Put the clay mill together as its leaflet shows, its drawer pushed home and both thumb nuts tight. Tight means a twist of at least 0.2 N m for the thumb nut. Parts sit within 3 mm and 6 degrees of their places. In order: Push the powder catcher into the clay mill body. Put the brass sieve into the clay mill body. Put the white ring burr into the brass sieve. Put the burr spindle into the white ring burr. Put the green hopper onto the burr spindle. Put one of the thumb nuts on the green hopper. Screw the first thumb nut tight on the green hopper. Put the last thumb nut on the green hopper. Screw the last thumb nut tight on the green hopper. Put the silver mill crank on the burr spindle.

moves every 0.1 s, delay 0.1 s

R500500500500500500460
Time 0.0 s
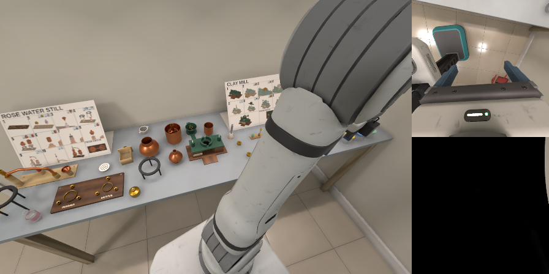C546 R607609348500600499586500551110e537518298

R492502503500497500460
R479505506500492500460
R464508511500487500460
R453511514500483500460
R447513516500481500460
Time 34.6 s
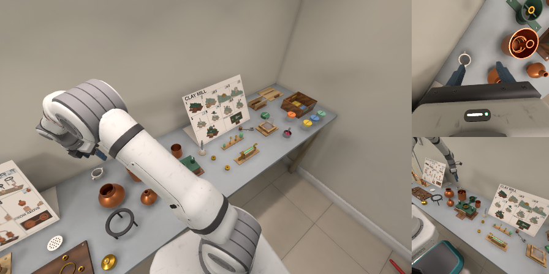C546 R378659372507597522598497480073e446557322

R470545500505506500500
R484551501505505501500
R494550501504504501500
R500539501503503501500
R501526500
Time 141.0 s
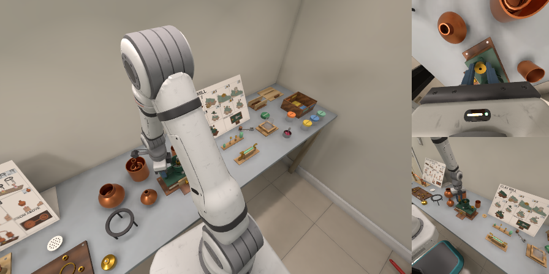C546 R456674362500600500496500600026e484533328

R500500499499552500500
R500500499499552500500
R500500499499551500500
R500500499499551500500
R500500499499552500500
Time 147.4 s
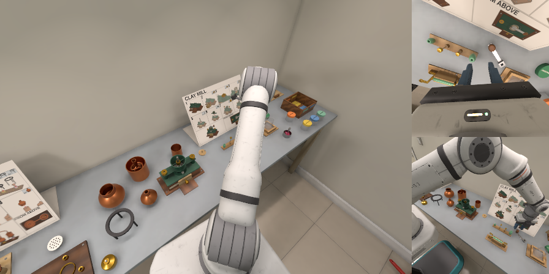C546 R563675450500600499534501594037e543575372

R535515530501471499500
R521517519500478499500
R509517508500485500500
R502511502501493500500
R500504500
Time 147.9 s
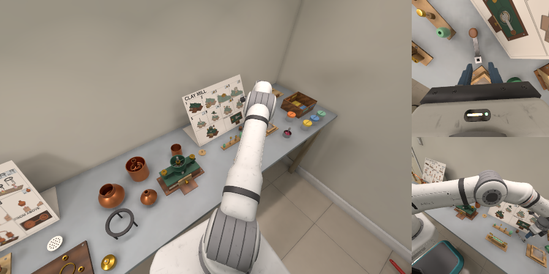C546 R575683460500600499494501600037e549593377

hold
hold
hold
hold
R501510497500499500500
R503520494
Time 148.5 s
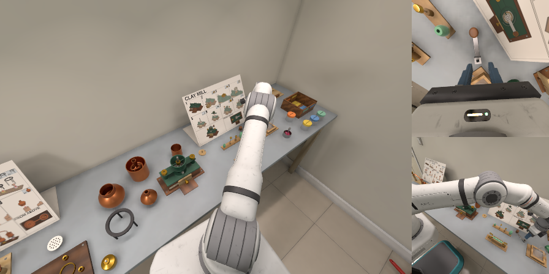C546 R575683460500600500494500600037e549593377

R503525494500499500500
R501522497
R500518498
R500515499
R500508500
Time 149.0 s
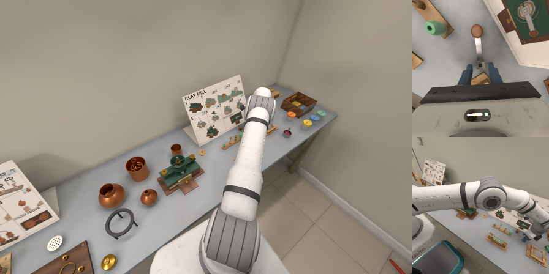C546 R576694458500600500493500600037e550597378

hold
hold
R500500500
R500500500500500500473
hold
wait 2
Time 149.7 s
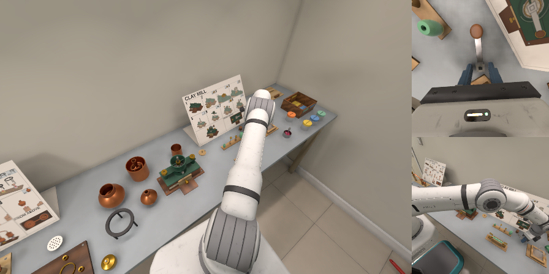C546 R576696458500600500493500600036e550598378

hold
hold
hold
hold
R500485500500502500500
R499470499500506500500
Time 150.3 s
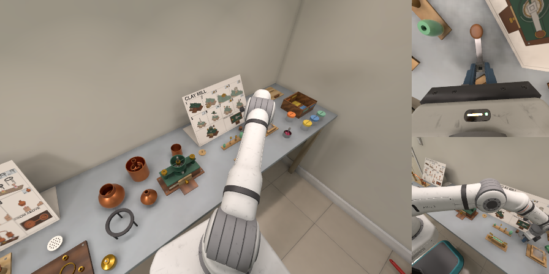C546 R576696458500600500493500600020e550598378

R495454496500516500500
R488451490499526500500
R475458481499531500500
R463472470499531500500
R456482464500530501500
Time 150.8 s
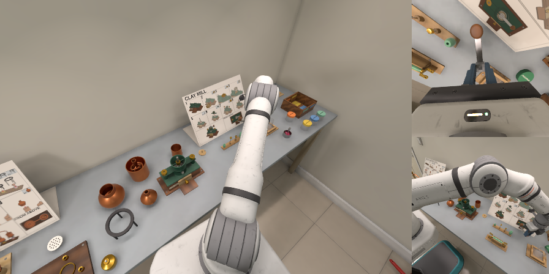C546 R569675453501600500530500595020e544573372

R455486463500529501500
R455488463499529501500
R454489463499529500500
R453488463499529500500
R454488463499528501500
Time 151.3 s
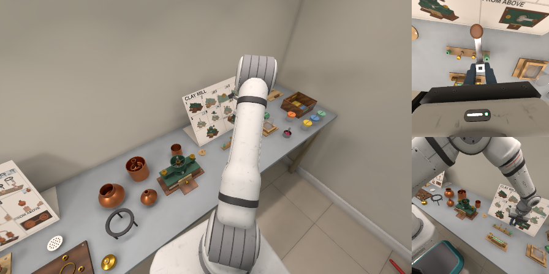C546 R548669436501600500570499572020e534555363

R454488463499528501500
R454488464500529501500
R454488463500529500500
R454488463499528500500
R454489463499528501500
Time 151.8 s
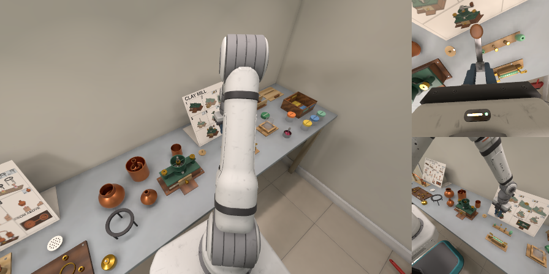C546 R522663415501600500597499524020e519538348

R454488464499529501500
R454488463500529501500
R454488463500528500500
R454489463500528500500
R454488464499529501500
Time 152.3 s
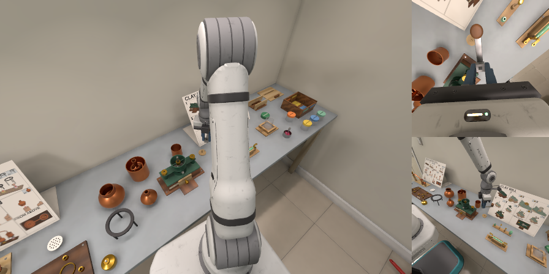C546 R501658398501600500598499479020e511530336

R454488464499529501500
R454488464499528501500
R456489465500527500500
R460492469500525500500
R473501479500520501500
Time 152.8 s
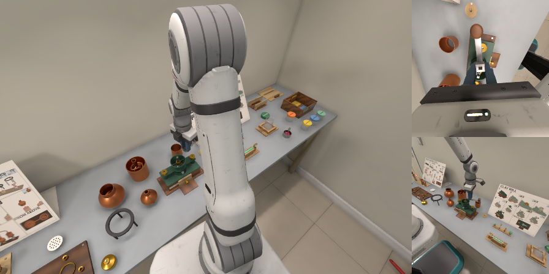C546 R477652377501600500573499432020e501524320

R486509491499514501500
R496509498499508500500
R499504501500503500500
R500500500
hold
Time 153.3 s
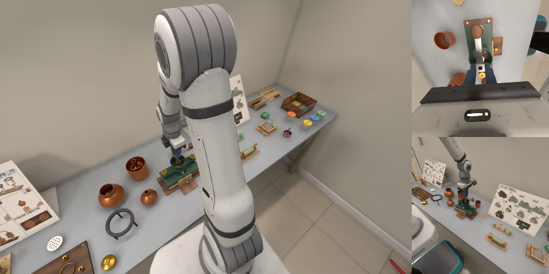C546 R471654373500600499560499420020e499525321

hold
hold
hold
R501500500
R501502500
R501504500
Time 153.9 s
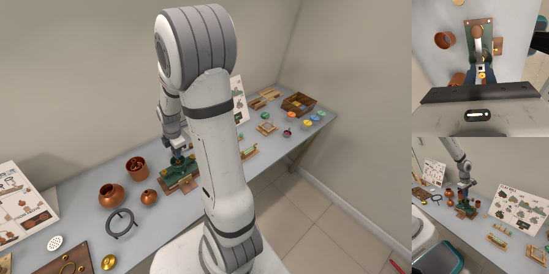C546 R471655373500600499560499420020e499525321

R501505500
R501505500
R501505499
R500505500
R500505500
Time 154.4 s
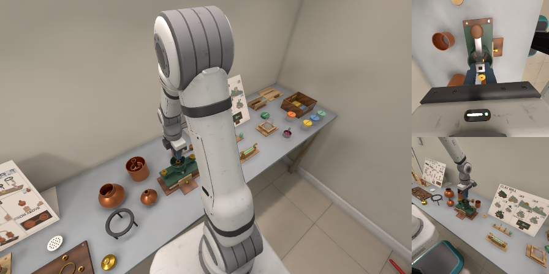C546 R472657373500600499560499420020e499525323

R500505500
R500505500
R500505500
R500505500
hold
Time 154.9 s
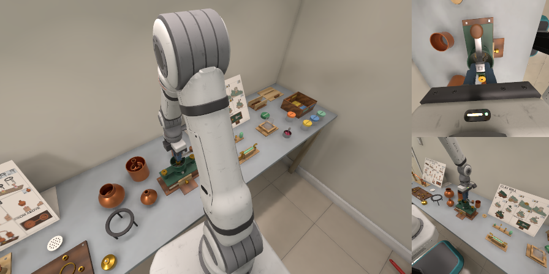C546 R472660373500600499560499420020e498527325

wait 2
R500501500
R499499499
hold
R498499498
R498499498
R497499498
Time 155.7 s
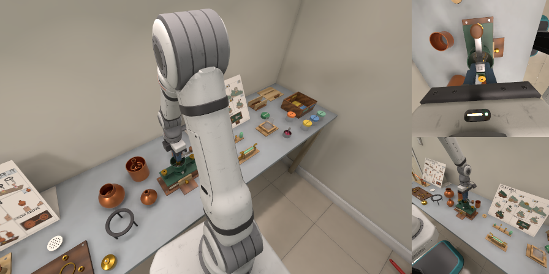C546 R471660373500600499560499420020e497527325

hold
R500500500
hold
hold
hold
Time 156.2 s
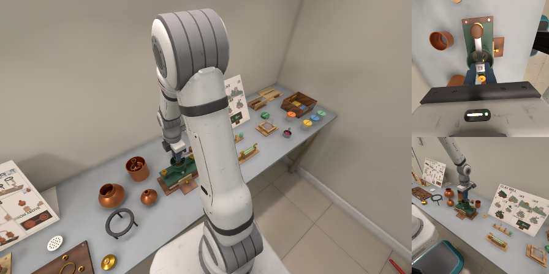C546 R471660373500600499560499420020e497527324

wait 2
R500500501499500502500
R501500502498500504500
R501500502498500504500
R501500501498500503500
hold
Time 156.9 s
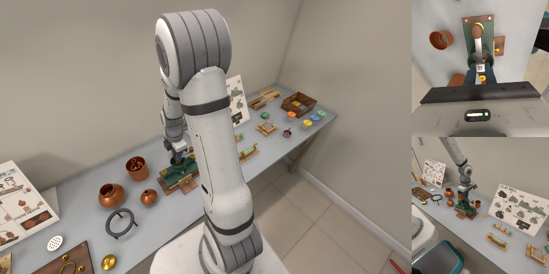C546 R471660373496600497560500420020e498527325

hold
hold
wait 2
R501500500
hold
hold
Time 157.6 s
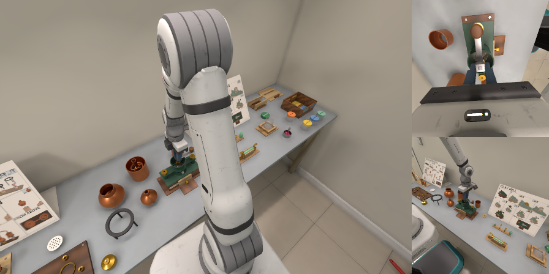C546 R472660373495600496560500420020e499527326

hold
R500501500500500500511
hold
hold
hold
hold
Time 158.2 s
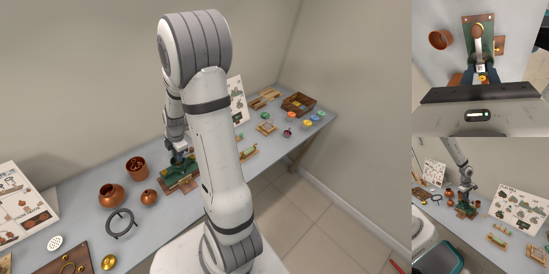C546 R472660373495600496560500420031e499527326

hold
R500489500
R500477499
R501464498
R503458495500500500539
R506459492
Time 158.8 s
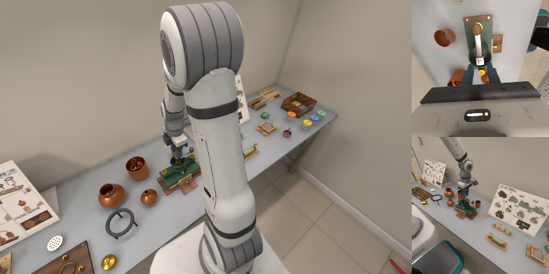C546 R472647373495600496560500420031e503522316

R509466488
R508477489
R506485492
R503493496
hold
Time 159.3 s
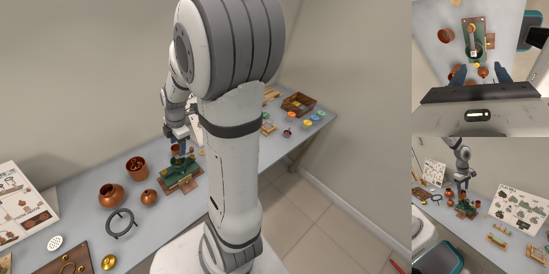C546 R475636368495600496560500420069e508519306

hold
hold
hold
hold
hold
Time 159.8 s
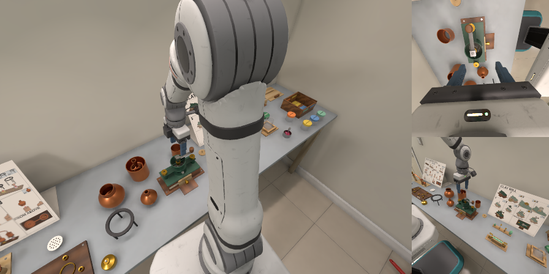C546 R475636368495600496560500420070e509519306

hold
hold
hold
hold
hold
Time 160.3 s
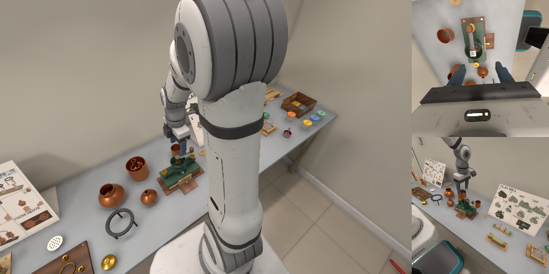C546 R475636368495600496560500420070e509519306

done
